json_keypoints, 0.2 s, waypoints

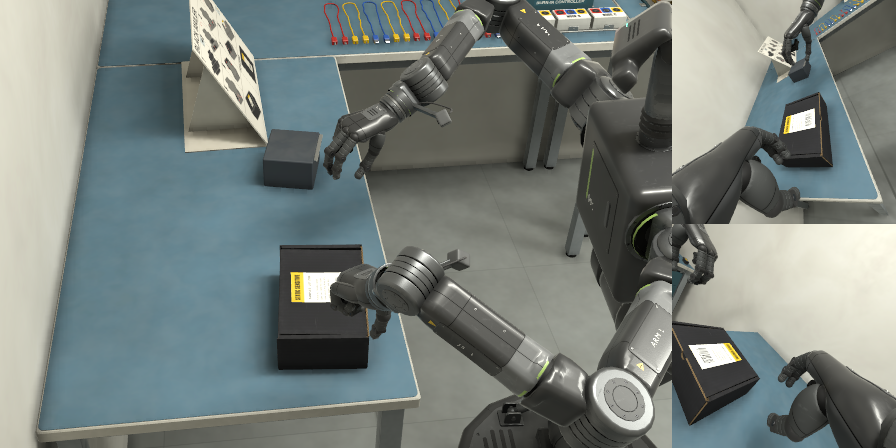R 527 -140 192, 37 21 -91, 79 44 42, 45, tips 15 17 125, 23 76 126, 6 77 126, -10 40 66, -21 39 60. L 519 244 193, 4 -7 -100, -49 87 -8, 40, tips 15 -19 124, 24 -74 125, 6 -75 125, -10 -40 66, -22 -39 60. Base. Camera 616 1187 1175, -4 -77 -64, -100 4 1
{"right": {"points": [483.5, -165.3, 301.3, 501.7, -154.3, 178.8, 553.0, -125.5, 206.2], "thumb": [14.8, 17.0, 124.7], "index": [23.4, 76.5, 125.5], "middle": [6.0, 77.3, 125.7], "ring": [-9.8, 39.9, 66.0], "little": [-21.1, 38.7, 59.9]}, "left": {"points": [514.3, 251.8, 312.3, 504.7, 270.1, 190.3, 534.1, 217.5, 195.1], "thumb": [15.0, -19.2, 124.4], "index": [23.8, -74.4, 125.3], "middle": [6.1, -74.6, 125.5], "ring": [-9.9, -40.3, 65.9], "little": [-21.6, -39.0, 59.6]}, "base": [0.0, 0.0, 0.000]}

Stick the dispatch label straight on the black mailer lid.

{"right": {"points": [482.5, -165.3, 301.5, 501.2, -154.0, 179.2, 552.0, -125.6, 206.5], "thumb": [14.9, 16.7, 124.8], "index": [23.3, 76.5, 125.5], "middle": [6.0, 77.4, 125.7], "ring": [-9.8, 39.9, 65.8], "little": [-20.8, 38.6, 60.0]}, "left": {"points": [514.9, 253.1, 311.8, 505.2, 271.4, 189.9, 534.5, 219.0, 194.5], "thumb": [15.1, -19.0, 124.4], "index": [23.9, -74.6, 125.3], "middle": [6.0, -74.7, 125.4], "ring": [-10.1, -40.6, 65.6], "little": [-21.0, -38.9, 58.9]}, "base": [-0.1, 0.0, 0.000]}
